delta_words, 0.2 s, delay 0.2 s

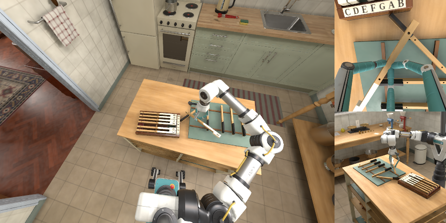R 223 800 372, 2 100 -7, 67 4 74, 7, tips 0 -15 199, 5 5 197, -5 5 197. Base. Camera 909, 0 88 47, 100 1 0

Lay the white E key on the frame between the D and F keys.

R left 121 near 5 ccw 18 open 4t500524491i496482495m505482494
